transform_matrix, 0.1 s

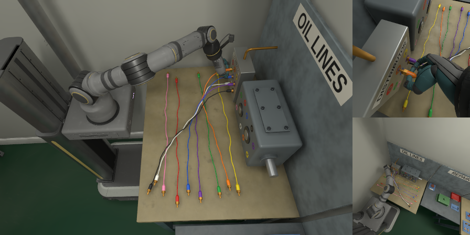R 631 156 135, 54 46 -70, -4 -82 -57, 1, tips 15 30 90, 16 49 91, 6 38 53. Base. Camera 431 -516 810, -5 54 -84, 100 -1 -7
matrix: 0.839 -0.041 0.543 0.631 -0.340 -0.818 0.463 0.156 0.425 -0.573 -0.700 0.135; gripper: 0.001; thumb: 0.015 0.030 0.090; index: 0.016 0.049 0.091; middle: 0.006 0.038 0.053
base: 0.000 0.000 0.000

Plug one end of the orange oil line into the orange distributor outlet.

matrix: 0.840 -0.042 0.542 0.619 -0.340 -0.818 0.464 0.156 0.424 -0.573 -0.701 0.136; gripper: 0.000; thumb: 0.017 0.036 0.087; index: 0.016 0.042 0.088
